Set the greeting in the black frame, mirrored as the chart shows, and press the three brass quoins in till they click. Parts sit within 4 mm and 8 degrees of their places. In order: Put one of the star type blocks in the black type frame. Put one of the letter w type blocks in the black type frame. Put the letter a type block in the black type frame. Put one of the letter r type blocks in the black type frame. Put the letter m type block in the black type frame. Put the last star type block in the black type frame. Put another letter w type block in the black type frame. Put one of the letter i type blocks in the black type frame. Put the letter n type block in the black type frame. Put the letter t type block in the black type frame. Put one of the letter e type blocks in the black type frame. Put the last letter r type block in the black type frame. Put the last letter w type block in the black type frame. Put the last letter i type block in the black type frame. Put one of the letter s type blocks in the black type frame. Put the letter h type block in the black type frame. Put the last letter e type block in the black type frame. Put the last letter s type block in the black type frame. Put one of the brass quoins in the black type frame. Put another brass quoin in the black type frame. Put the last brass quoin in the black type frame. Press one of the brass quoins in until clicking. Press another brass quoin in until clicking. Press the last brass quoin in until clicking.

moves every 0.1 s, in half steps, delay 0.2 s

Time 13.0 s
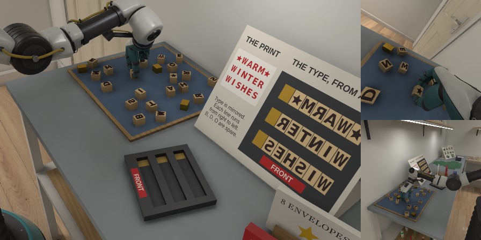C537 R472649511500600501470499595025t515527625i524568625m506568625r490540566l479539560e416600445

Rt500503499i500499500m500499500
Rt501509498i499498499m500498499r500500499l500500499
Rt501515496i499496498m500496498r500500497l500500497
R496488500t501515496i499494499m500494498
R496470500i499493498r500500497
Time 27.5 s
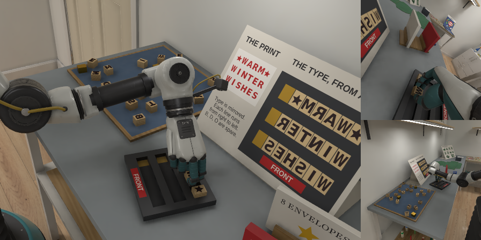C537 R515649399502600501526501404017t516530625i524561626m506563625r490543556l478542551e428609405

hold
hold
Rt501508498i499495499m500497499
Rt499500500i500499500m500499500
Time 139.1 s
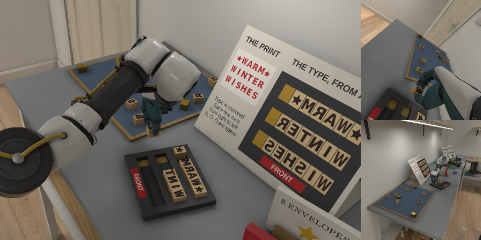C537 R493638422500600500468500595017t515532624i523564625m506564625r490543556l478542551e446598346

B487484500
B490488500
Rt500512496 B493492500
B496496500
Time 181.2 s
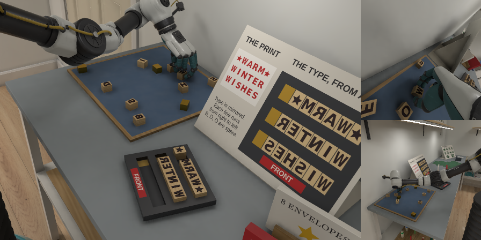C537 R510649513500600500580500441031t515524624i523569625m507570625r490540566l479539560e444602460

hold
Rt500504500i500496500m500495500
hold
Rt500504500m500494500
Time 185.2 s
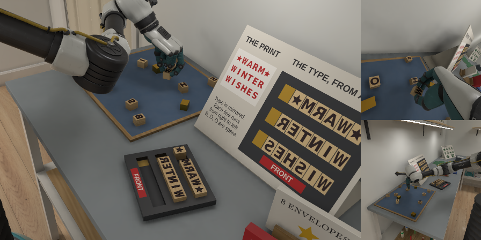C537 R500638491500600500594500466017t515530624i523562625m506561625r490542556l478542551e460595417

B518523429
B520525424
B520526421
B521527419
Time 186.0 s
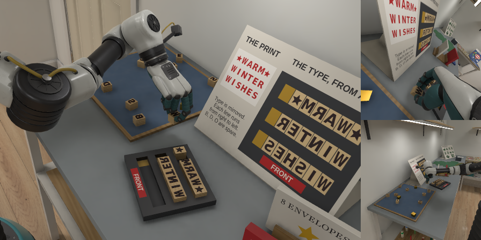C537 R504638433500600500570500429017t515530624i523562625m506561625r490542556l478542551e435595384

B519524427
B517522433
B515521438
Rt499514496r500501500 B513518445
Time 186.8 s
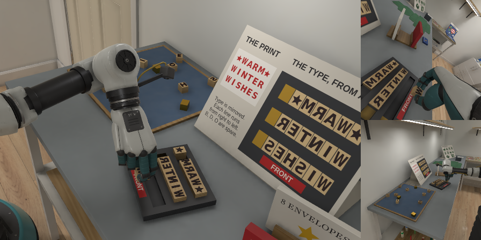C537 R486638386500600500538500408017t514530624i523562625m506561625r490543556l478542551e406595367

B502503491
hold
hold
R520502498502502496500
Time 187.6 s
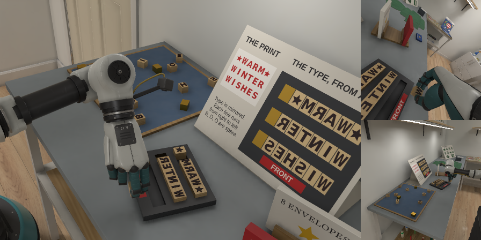C537 R489640380503600502532501405017t514530624i523562625m506561625r490543556l478542551e404602374

R516502499503500488500
R504498498t502514496
hold
hold
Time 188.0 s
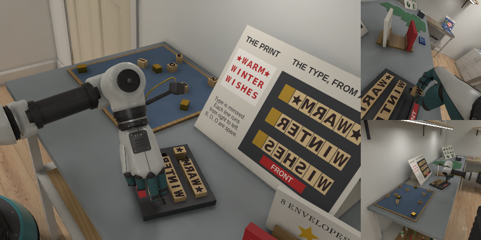C537 R496642381513599504531500405017t514530624i523562625m506561625r490543556l478542551e404604376

hold
R501496506498498500500
R505494510498496502500
R505496508498496502500
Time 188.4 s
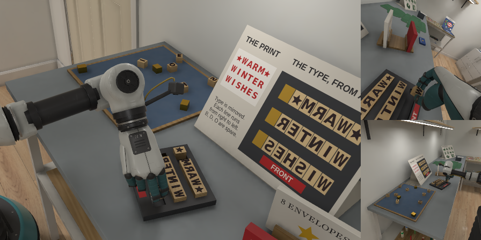C537 R496642381513599504531500405017t514530624i523562625m506561625r490543556l478542551e404604377

hold
hold
hold
R496508500500496500500
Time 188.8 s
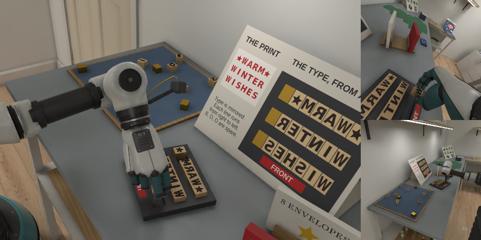C537 R497642382512599503533499406017t514530624i523562625m506561625r490543556l478542551e405605379

R496520500500494500500
R496522500
R496514500
R492506501
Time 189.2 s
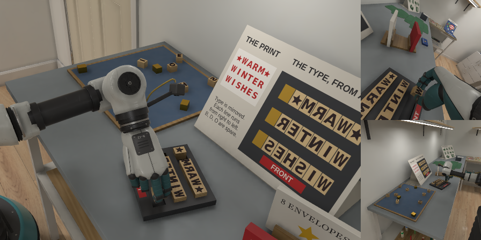C537 R497645382512599504536499407017t514530624i523562625m506561625r490543556l478542551e404606379

R490502499500500502500
R498500496495500514500
R506502499490500525500
R508506501492500521500
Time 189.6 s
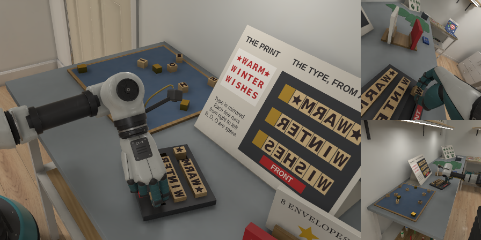C537 R496647381510599503536499407017t514530624i523562625m506561625r490543556l478542551e404607381

R506506495
R501502492
hold
hold
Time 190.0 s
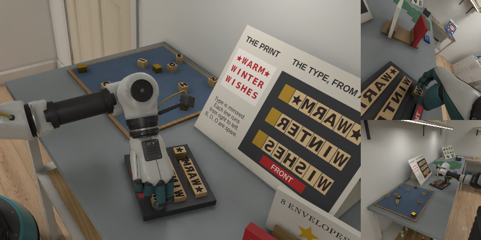C537 R497649380498600499536500407017t514530624i523562625m506561625r490543556l478542551e408608389

R498496498500500500500t500511497i500496499m500495498
Rt500504499i500499499m500498499
Rt500499500i500501500m500501500
Rt500497500i500503500m500503500
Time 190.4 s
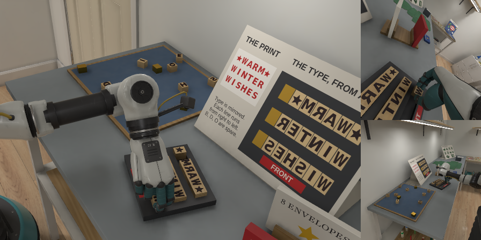C537 R497649380498600499536500407017t514529624i523562625m506561625r490543556l478542551e409608389

Rt500496500i500505500m500505500
Ri500503500
hold
Rt501500500i500501501m500503500r500499502l500499501
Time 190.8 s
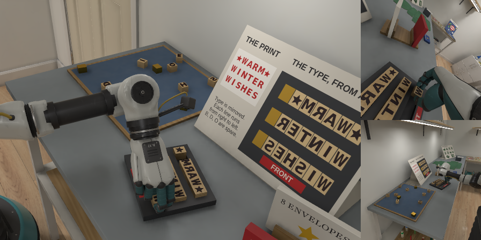C537 R497649380499600499536500407025t514525624i523566625m506565625r490543556l478542551e408608389

R496494502r500500504l501498505
R496478500i500501500r500498504l500499504
R496462504502498498500i500501500r500498506l500499503
R495446531502486498500r500498505l500500502
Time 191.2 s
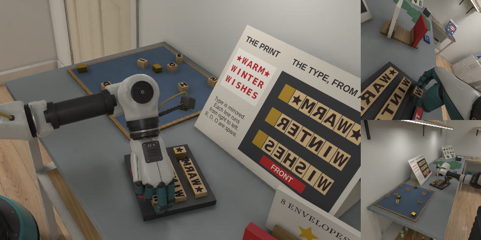C537 R497648380499600499536500407028t515525624i523567625m506568625r490542560l479540554e409608389

R489442561502472498500r500499505
R484458594500460500500r500500502l501500502
R482482616500450500500r500500502
R483494626500446500500l500500502
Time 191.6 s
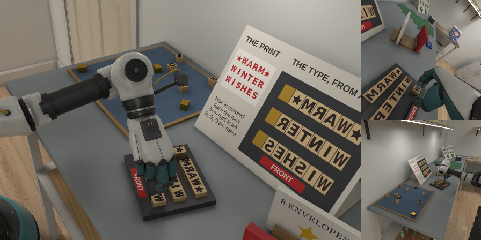C537 R496638391500600500552500414029t515525624i523568625m506569625r490540565l478540556e408608387

R483496624502446500500
R485496624502446500500l500500502
R483498626502444500500
R483496626500444500500
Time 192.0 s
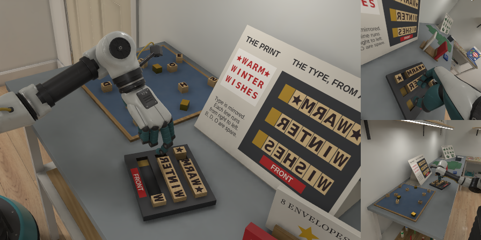C537 R493638417500600500581500441029t515525624i523568625m506569625r490540566l478540559e404616398

R481496628500444500500
R483496626502446498500
R483496626502444498500
R483496622500446500500
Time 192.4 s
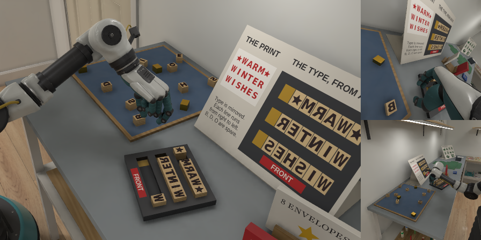C537 R490638444500600500597500477029t515525624i523568625m506569625r490540566l479540559e401622414

R483496624500446500500
R483496626502444500500
R483496626502444500500
R483496624500446500500
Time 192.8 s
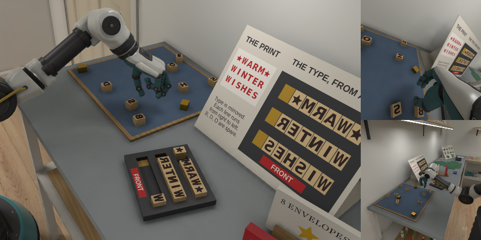C537 R487638470500600500599500516029t515525624i523568625m506569625r490540566l479540559e399623431

R483496624500446498500
R481496626502444498500
R481496624502444500500
R483494624500446500500
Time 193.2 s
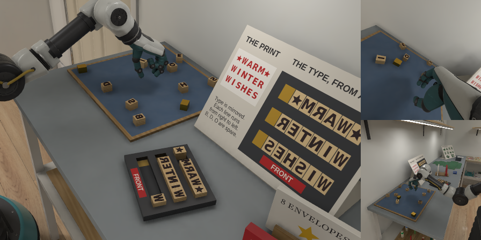C537 R484638496500600500585500553029t515525624i523568625m506569625r490540566l479540559e398617447

R482494620500448500500
R485496604502454500500
R487496581502464500500
R492496547502478498500
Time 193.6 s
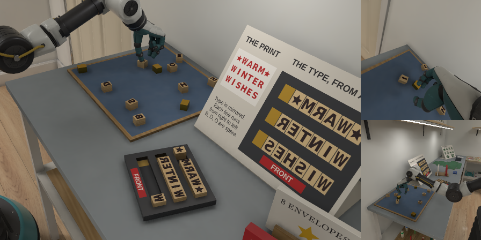C537 R481638521499600500559500581029t515525624i523568625m506569625r490540566l479540559e401605461

R494496523502490498500
R497498506500496500500
hold
R498496500500500500500
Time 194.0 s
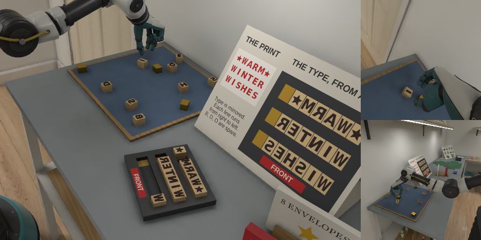C537 R480638528500600500550500587029t515525624i523568625m506569625r490540566l479540559e403600465

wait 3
R498496498
hold
R498496498
hold
hold
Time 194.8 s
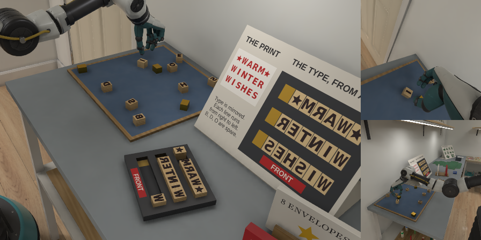C537 R480638528500600500550500587029t515525624i523568625m506569625r490540566l479540559e403599465

hold
R486520505
R477542510
R477552508
R488540503
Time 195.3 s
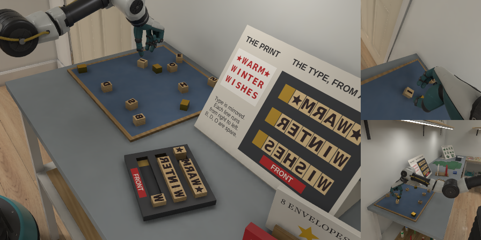C537 R478642529500600500550500587029t515525624i523568625m506569625r490540566l479540559e401602465

R494526501
R498510500
hold
hold
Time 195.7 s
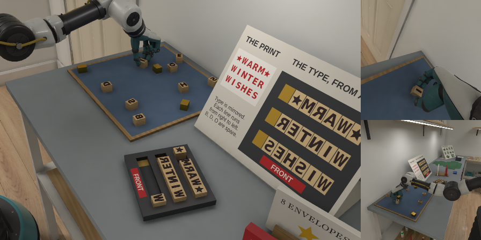C537 R477649529500600500550500587029t515525624i523568625m506569625r490540566l479540559e400603465

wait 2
Rt500505500i500495500m500495500
hold
Rt500505500m500495500
R496496500t500504500i500495500m500495500
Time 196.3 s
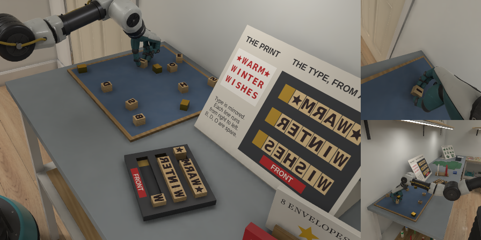C537 R477649529500600500550500587024t515527624i523566625m506566625r490540566l479540559e400603465

Rt500499500i500495500m500495500
Rt500502499i500499499m500499499
Rt501509498i500498499m500498498r500500498l500500499
Rt501516495i499497498m500496497r500500497l500500497
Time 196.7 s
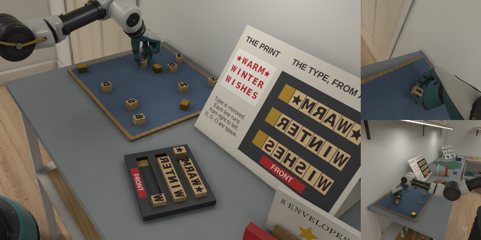C537 R477649529500600500550500587019t515527625i524561626m506562626r490540566l479540559e400603465

R498494500t501516496i499495499m500494498l501500497
R498478500t501514496i499493498m500493498r500500497
R498462498r500500497l501501498
R497452494500502498500m499492497l500500498
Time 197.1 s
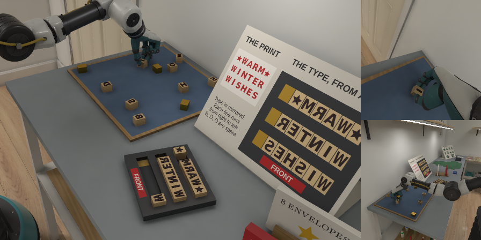C537 R477649529500600500550500587017t516531624i523563625m506563625r490540564l479540557e400603465

R497456486498506498500r500500497l500500498
R501470462500518500500r500500497l500500498
R504488435500532500500
R510496403500546500500r500501497l500501498
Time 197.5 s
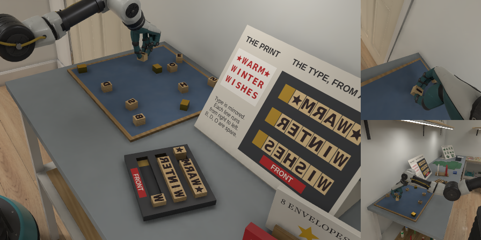C537 R477640527501600500553500585017t516531624i524563625m506563625r490540560l479540554e399605463

R512496385500554500500
R513496374500560502500
R513498372500560502500r499501499l500501499
R513496372500562500500
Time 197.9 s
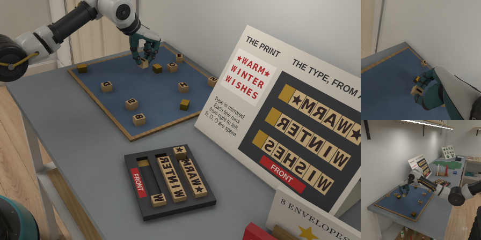C537 R480640506500600500578499563017t516531624i524563625m506563625r490541557l479541552e395617451

R513496372502562500500
R513496374502560502500r500502499
R513498372502560502500
R513498372502562500500
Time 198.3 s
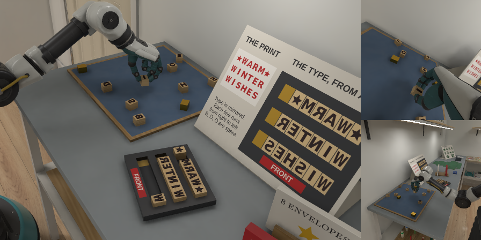C537 R483640480500600502597499523017t516531624i524563625m506563625r490542557l478542551e395624436

R513498374502560500500
R513498374504560500500
R511498375504560500500
R511498373504562498500
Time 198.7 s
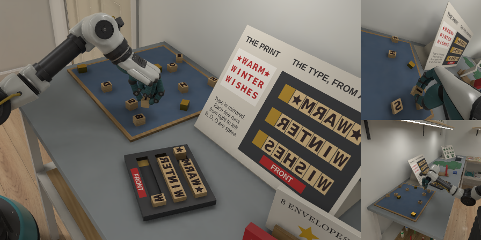C537 R486640453501600504598500480017t516531624i524563625m506563625r490543556l478542551e397625418

R511496375504562498500
R511498375504562498500
R511500375504560496500
R513500374503560494500
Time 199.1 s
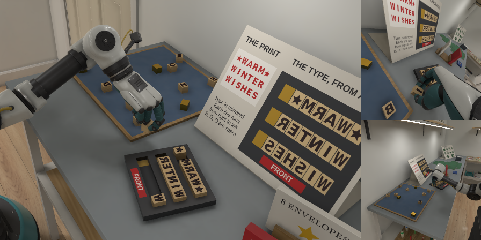C537 R489640427505600507580500439017t516531624i524563625m506563625r490543556l478542551e400620400

R511500377504560496500
R509498395502552496500
R505498417502542496500
R502498452500524496500t500512497i499492498
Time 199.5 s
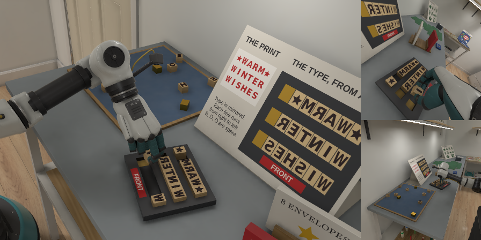C537 R492641401511599506547500412017t516531624i524563625m506563625r490543556l478542551e403612386

R500496476500512498500
R499496492
hold
hold
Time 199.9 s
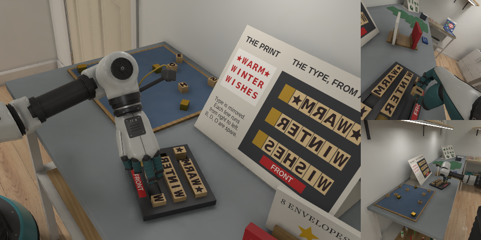C537 R493642391514599505532500405017t515530624i524562625m506562625r490543556l478542551e404609382

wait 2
R496496502t501514496i499494498
hold
R496496502
hold
